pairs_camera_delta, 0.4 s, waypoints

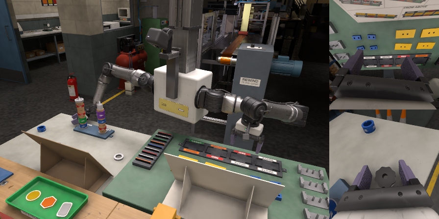R -691 80 1721, -86 50 -6, -30 -42 85, 68. L 338 148 941, -1 90 44, -80 -27 53, 94. Base. Camera 865, 2 -90 -44

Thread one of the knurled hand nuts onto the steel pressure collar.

R: position x=+38 y=-57 z=-18 rotation rx=+0.0 ry=+0.0 rz=-0.1 | L: position x=+0 y=+0 z=+0 | base forward=+0 left=+0 turn_left=+0.0
